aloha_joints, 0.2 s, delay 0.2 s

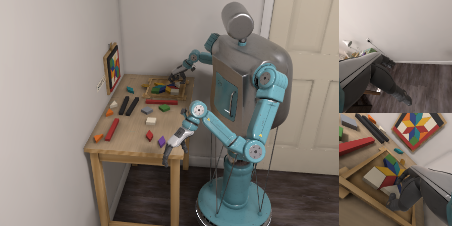R joints -47 11 62 125 54 -59 -5, 143 -551 39, 0 0 -100, 85 -53 0, 17, tips 17 24 107, 17 68 108, 6 44 63. L joints 37 26 -23 119 12 -107 44, 507 242 148, 0 0 -100, -95 -31 0, 96, tips 15 12 123, 21 -106 124, 4 -106 125. Torso joints 306. Base. Camera 966 1262 1052, -33 -78 -53, -92 39 0
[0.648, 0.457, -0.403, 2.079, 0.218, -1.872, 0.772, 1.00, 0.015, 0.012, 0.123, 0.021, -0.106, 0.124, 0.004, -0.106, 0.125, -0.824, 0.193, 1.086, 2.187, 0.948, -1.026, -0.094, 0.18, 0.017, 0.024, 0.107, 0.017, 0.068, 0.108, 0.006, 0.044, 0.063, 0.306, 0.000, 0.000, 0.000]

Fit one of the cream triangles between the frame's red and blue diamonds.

[0.648, 0.457, -0.403, 2.080, 0.218, -1.872, 0.772, 1.00, 0.015, 0.012, 0.123, 0.021, -0.106, 0.124, 0.004, -0.106, 0.125, -0.803, 0.181, 1.053, 2.162, 0.913, -0.998, -0.107, 0.02, 0.017, 0.028, 0.105, 0.018, 0.062, 0.106, 0.007, 0.045, 0.063, 0.306, 0.000, 0.000, 0.000]
